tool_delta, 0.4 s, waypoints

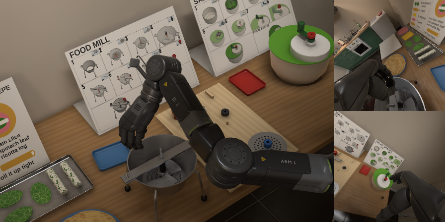R 458 907 1306, 0 100 0, -41 0 91, 96, tips 15 -12 123, 21 106 124, 4 106 125, -13 107 122, -28 104 102. L -152 1109 1038, 0 100 0, 75 0 66, 21, tips 15 -28 124, 21 -64 125, 3 -65 125, -13 -59 122, -28 -61 109. Base. Camera 1350, -4 70 72, 100 6 0

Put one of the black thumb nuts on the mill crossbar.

R500500500500500500500 L471441520500500471485t500490498i500505499m500504498r500499500l500499500 B500500500
